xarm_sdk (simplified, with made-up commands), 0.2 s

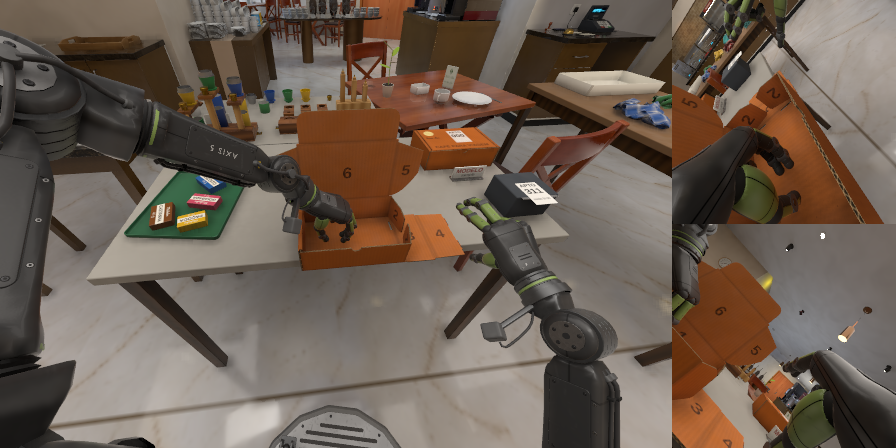R 474 -231 912, 83 16 -53, 46 34 82, 96, tips 15 -12 123, 23 104 125, 6 107 125, -10 40 66, -21 39 60. L 502 53 835, 12 3 -99, -25 97 0, 26, tips 15 -26 124, 24 -67 126, 6 -67 125, -10 -40 66, -21 -39 59. Base. Head 6 45. Camera 102 8 1282, 70 7 -71, 10 -99 0
right.set_servo_cartesian([474.5, -231.2, 912.2, 122.7, 12.5, 108.5])
right.set_gripper_position(850)
right.move_thumb(15.3, -12.4, 123.0)
right.move_index(23.5, 104.2, 124.8)
right.move_middle(6.0, 106.5, 125.4)
right.move_ring(-9.7, 40.1, 66.1)
right.move_little(-21.2, 39.2, 59.6)
left.set_servo_cartesian([502.2, 52.9, 835.3, -180.0, 7.1, -165.5])
left.set_gripper_position(231)
left.move_thumb(15.5, -26.1, 124.1)
left.move_index(24.1, -67.2, 125.5)
left.move_middle(6.4, -67.2, 125.3)
left.move_ring(-9.8, -40.1, 66.4)
left.move_little(-20.9, -38.8, 59.3)
base.move(0.0, 0.0, 0.0)
head.move(5.9, 45.0)

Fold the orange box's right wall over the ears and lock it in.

right.set_servo_cartesian([472.9, -237.7, 903.5, 117.4, 12.7, 99.2])
right.move_thumb(15.2, -12.2, 123.2)
right.move_index(23.5, 106.1, 124.6)
right.move_middle(6.0, 106.7, 125.4)
right.move_ring(-9.8, 40.4, 65.3)
right.move_little(-21.0, 39.2, 59.7)
left.set_servo_cartesian([502.2, 53.1, 835.7, -180.0, 7.1, -165.5])
left.set_gripper_position(230)
left.move_thumb(15.4, -26.7, 124.2)
left.move_index(24.1, -67.3, 125.5)
left.move_middle(6.4, -66.9, 125.2)
left.move_ring(-9.9, -40.2, 66.1)
left.move_little(-21.3, -39.7, 59.1)
base.move(0.0, -0.1, 0.0)
head.move(5.8, 45.0)
